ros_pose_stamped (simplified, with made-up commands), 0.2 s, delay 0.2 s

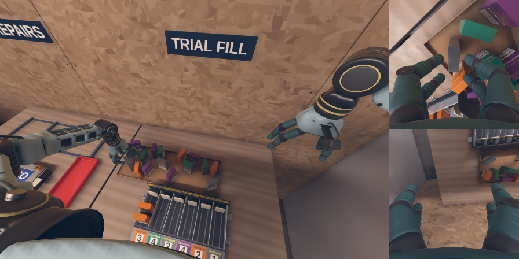R 442 -179 443, 0 0 -100, 0 100 0, 112, tips 19 -66 131, 19 66 131, -19 66 131, -19 -66 131. L 395 484 122, -1 -1 -100, 86 -52 0, 31, tips 19 23 131, 19 -24 130, -19 -24 131, -19 24 131. Base. Head 17 49. Camera 129 25 786, 63 20 -75, 30 -95 0
right_pose: {position: {x: 0.4417, y: -0.1794, z: 0.4427}, orientation: {x: 0.000, y: -1.000, z: 0.001, w: 0.001}}
right_gripper: {position: 0.1117}
right_thumb: {thumb_x: 0.0186, thumb_y: -0.0659, thumb_z: 0.1311}
right_index: {index_x: 0.0186, index_y: 0.0657, index_z: 0.1312}
right_middle: {middle_x: -0.0186, middle_y: 0.0657, middle_z: 0.1312}
right_ring: {ring_x: -0.0186, ring_y: -0.0657, ring_z: 0.1312}
left_pose: {position: {x: 0.3947, y: 0.4841, z: 0.1218}, orientation: {x: 0.870, y: 0.492, z: -0.006, w: 0.003}}
left_gripper: {position: 0.0306}
left_thumb: {thumb_x: 0.0187, thumb_y: 0.0233, thumb_z: 0.1310}
left_index: {index_x: 0.0186, index_y: -0.0235, index_z: 0.1305}
left_middle: {middle_x: -0.0186, middle_y: -0.0236, middle_z: 0.1307}
left_ring: {ring_x: -0.0186, ring_y: 0.0237, ring_z: 0.1308}
base: {forward: 0.0000, left: 0.0000, turn_left: 0.000}
head: {pan: 0.301, tilt: 0.849}

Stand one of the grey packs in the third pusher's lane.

right_pose: {position: {x: 0.4411, y: -0.1798, z: 0.4428}, orientation: {x: 0.000, y: -1.000, z: 0.000, w: 0.001}}
left_pose: {position: {x: 0.3958, y: 0.4852, z: 0.1168}, orientation: {x: 0.873, y: 0.488, z: -0.002, w: 0.000}}
left_gripper: {position: 0.0307}
left_thumb: {thumb_x: 0.0187, thumb_y: 0.0230, thumb_z: 0.1310}
left_index: {index_x: 0.0186, index_y: -0.0236, index_z: 0.1304}
left_middle: {middle_x: -0.0186, middle_y: -0.0237, middle_z: 0.1307}
left_ring: {ring_x: -0.0186, ring_y: 0.0238, ring_z: 0.1308}
base: {forward: 0.0001, left: 0.0000, turn_left: 0.000}
